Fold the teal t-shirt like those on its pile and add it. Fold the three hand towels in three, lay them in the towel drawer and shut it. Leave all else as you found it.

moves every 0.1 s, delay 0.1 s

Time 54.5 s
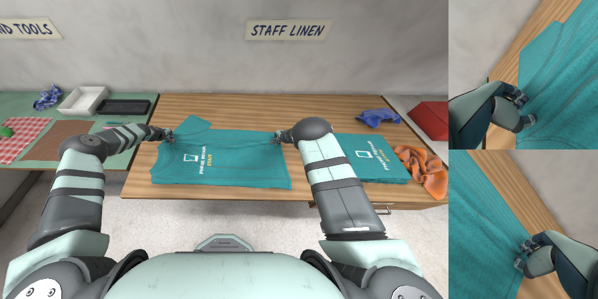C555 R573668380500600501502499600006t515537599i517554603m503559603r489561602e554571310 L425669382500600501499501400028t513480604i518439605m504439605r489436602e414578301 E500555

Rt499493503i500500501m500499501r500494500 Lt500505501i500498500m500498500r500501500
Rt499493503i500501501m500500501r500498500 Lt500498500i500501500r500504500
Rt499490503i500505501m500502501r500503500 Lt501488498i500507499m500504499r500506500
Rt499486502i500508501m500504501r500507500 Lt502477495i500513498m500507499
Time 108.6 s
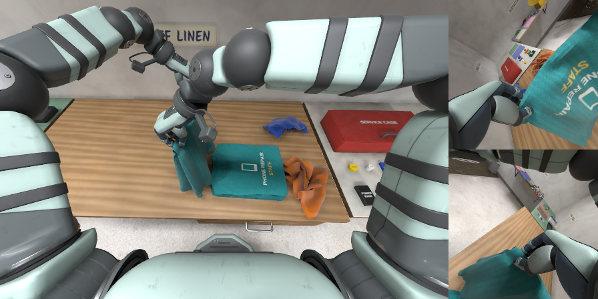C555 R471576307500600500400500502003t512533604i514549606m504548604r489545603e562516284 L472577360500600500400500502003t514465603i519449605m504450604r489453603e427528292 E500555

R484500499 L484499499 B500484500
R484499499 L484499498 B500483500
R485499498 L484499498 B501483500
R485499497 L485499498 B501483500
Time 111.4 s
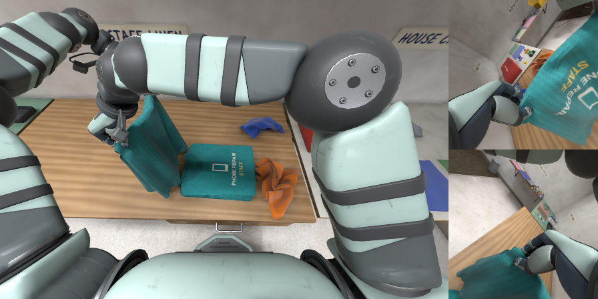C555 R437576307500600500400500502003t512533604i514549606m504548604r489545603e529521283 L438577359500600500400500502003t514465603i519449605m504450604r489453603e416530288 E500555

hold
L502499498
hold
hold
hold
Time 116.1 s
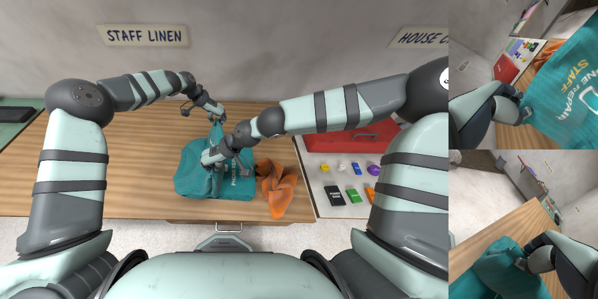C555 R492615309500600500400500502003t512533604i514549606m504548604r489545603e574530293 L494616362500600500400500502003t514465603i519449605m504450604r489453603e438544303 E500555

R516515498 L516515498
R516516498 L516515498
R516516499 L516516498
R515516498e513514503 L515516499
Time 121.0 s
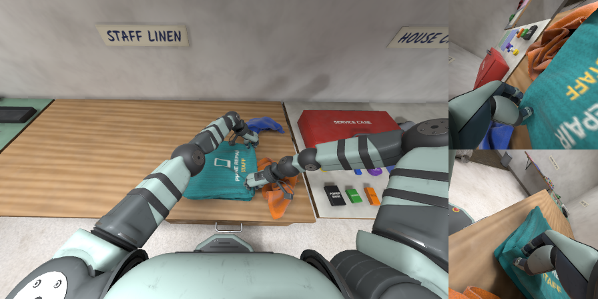C555 R531655308500600500400500502003t512532604i514549606m504547604r489544602e600555291 L533656361500600500400500502003t514465603i518449605m504450604r489453603e477589301 E500555

R502500499t501498501i503500500m500502501r500505500 Lt499498499i500504498m500501499r500498499
R502499499t500495500i502504499m500505501r500508500 Lt499509501i500497499m500496500r500493499
R502499499t500497500i501502500m500502501r500504500 Lt499507502i499499500m500499501r500496499
Rt500495499i501505499m500505500r500505500 L499498497t499510502i499496501m499496501r500494500
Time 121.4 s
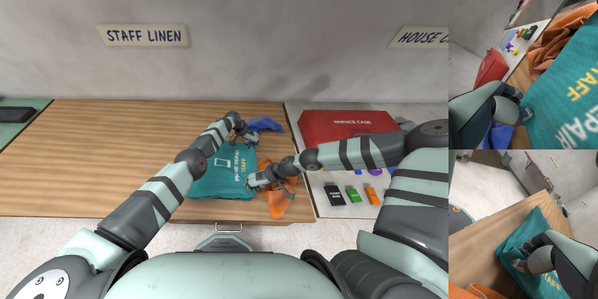C555 R532655308500600500400500502010t513528605i518550606m504550605r489550602e600555290 L533655361500600500400500502007t513469603i518449605m504449605r489450602e477591300 E500555

R501499500t500498500i500502500m500503501r500501500 L499498497m500498500r500497500
R501499500t500496500i500504500m500506500r500503500 L499498496t500510500i500495500m500495500r500495500
R502500499t500498500i499502500m500502500 L499498496t500500499i501500500m500500499r501500500e500495501
R502500499t500495500i499505500m500504500r500505500 Lt500501500i500498500m500497500r500498500e500495501
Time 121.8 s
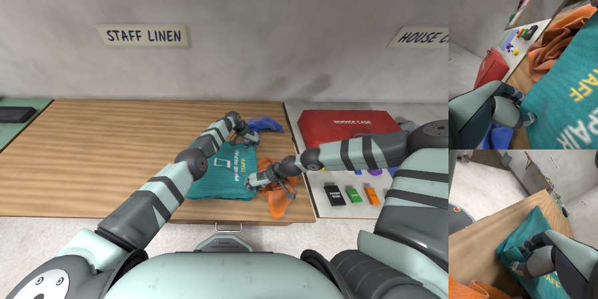C555 R533654308500600500400500502018t513524604i518554605m503555606r489554602e601555290 L533655361500600500400500502021t512478605i517445606m504445605r489444602e478591300 E500555

R501499499t500499500i500501500m500501500r500502500 L499497497t500499500i500499500m500499500
R501499499t500496500i500504500m500504500r500504500 Lt500503500i500495499m500495500r500495500
R501498499t500499500i500501500m500501500r500502500 L499497496t500500499i500499500m500499500r500499500
R501493499t500495500i500504500m500504500r500505500 L499493497t500503500i500496500m500496500r500496500e494488504
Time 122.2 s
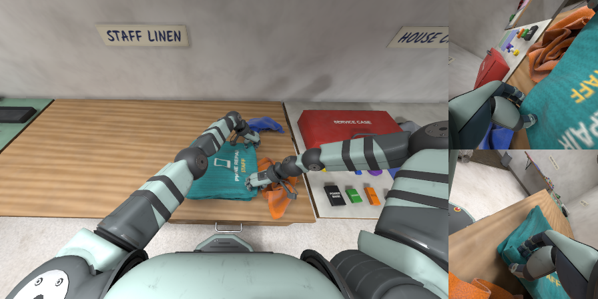C555 R534655308500600500400500502025t513521604i518558605m503558605r489558602e601555289 L534655361500600500400500502024t512479605i517442605m503442605r489442602e478590300 E500555

R500487499t500498500i500501500m500501500r500501500 L498487497t500502500i500499500m500499500r500499500
R499483499t500496500i500504500m500504500r500504500 L497483496t500505500i500495500m500495500r500495500
R498483498t500499500i500501500m500501500r500501500e503493494 L497482496t500501500i500499500m500499500r500499500
R499483499t500496500i500504500m500504500r500504500e505494493 L497482496t500504500i500496500m500496500r500496500
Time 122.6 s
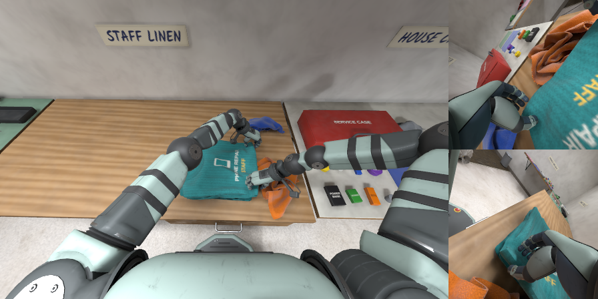C555 R534650308500600500400500502031t513517604i518561605m503561606r489562602e602552287 L534651360500600500400500502031t512482604i518439605m503439605r489439602e474581303 E500555

R499484499t500499500i500501500m500501500r500501500e503492494 L498483496t500502500i500499500m500499500r500499500
R499484499t500496500i500504500m500504500r500504500 L498483497t500505500i500496500m500496500r500495500
R500484499t500499500i500501500m500501500r500501500 L496484497500499500500t500501500i500499500m500499500r500499500
R505484497500505500500t500496500i500504500m500504500r500504500 L488484494500495500500t500504500i500496500m500496500r500496500
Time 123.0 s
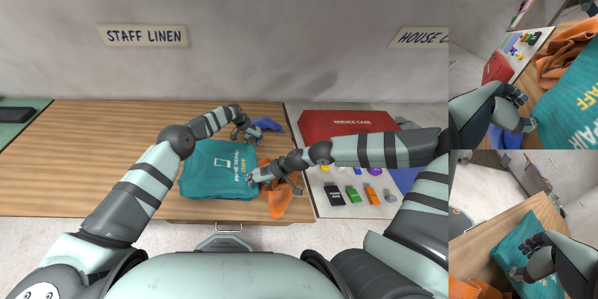C555 R534643308500600500400500502037t512515604i518564605m503564606r489565602e604548284 L534644360500600500400500502037t512486604i518436605m503436605r489435602e471573305 E500555

R511485493500510500500t500493500i500507500m500506500r500506500 L479484489500491500500t501506500i500493500m500494500r500494500
R514485491500513500500t500498500i500502500m500501500r500501500 L474482485500488499500t501502500i500498500m500498500r500498500
R516483491500515500500t500497500i500503500m500503500r500503500 L470480482500485499500t500503500i500497500m500497500r500497500
R518481490500516500500i500501500 L467479481500484500500
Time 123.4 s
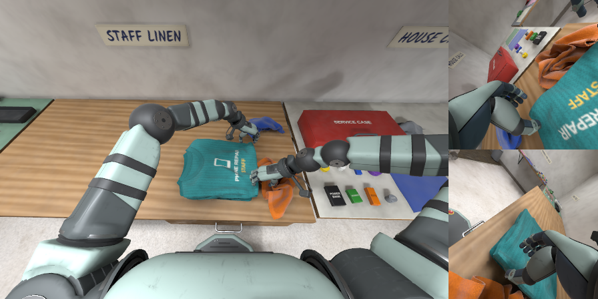C555 R538637306500600500401500515048t512510604i518570605m503569606r489570602e610546275 L526637357500600501400500490047t513490604i518430605m503431605r489430602e460557307 E500555

R519480490500517500500t500495500i500505500m500505500r500505500 L466479481499484500500t500505500i500495500m500495500r500495500
R520482491500517499500t500492500i500507500m500508500r500508500 L465481481499484500500t500508500i500492500m500492500r500493500
R520489492500515499500t500490500i500510500m500510500r500510500 L462489482500485500500t500510500i500491500m500490500r500491500
R520495493500513500500i500507500e517527467 L459496484500486500500i500493500m500493500r500493500
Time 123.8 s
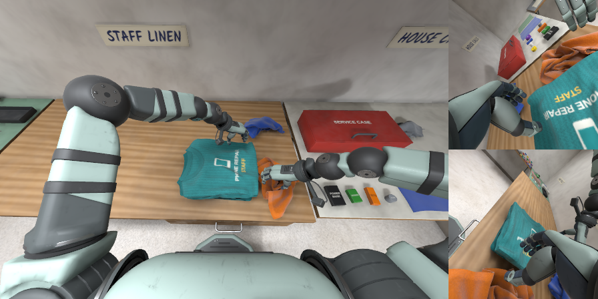C555 R547629303500600500408500539056t512505605i518574605m503574606r489574603e620548259 L512629350500600501406500466056t513495604i518426606m503426605r489426602e444541303 E500555

R520497494500513500500e517543467 L457499485499486500500
R521497494500513499500e514560469 L457499485499486500500
R519498495500511499500 L457499485500486500500
R511499497 L463498486500488500500e471494486
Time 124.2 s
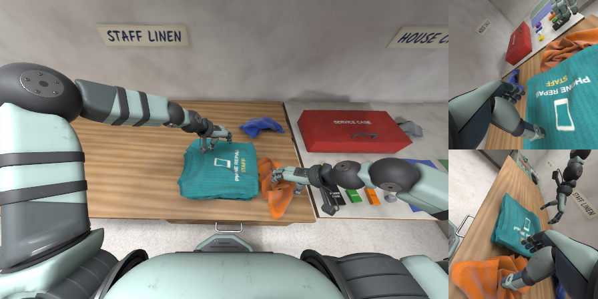C555 R556628300499600500417499556070t512498604i518581605m503581606r489581603e627567244 L495628343500600500415500447070t512502604i518419606m503419605r489419602e430534297 E500555

R503499498499502499500 L478499492e483499492
L492500498500498500500
R500500500500500500500
hold
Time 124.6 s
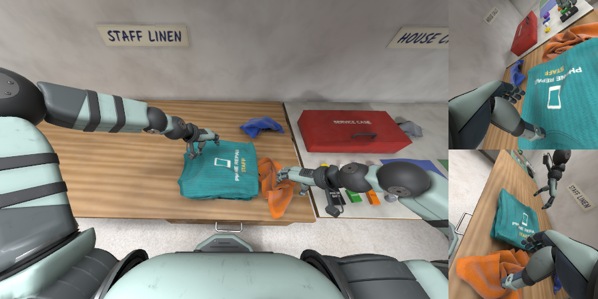C555 R559627300500600499421500561071t512498604i518581605m503581606r489581603e628575242 L485627340500600501422501438071t512502604i518419606m503419605r489419602e422533293 E500555

hold
R503498512500503500500 L498498501500498501500
R507497527500506500500e497451516 L495498505500497500500
R509497534500507499500e494456522 L494498508500496500500
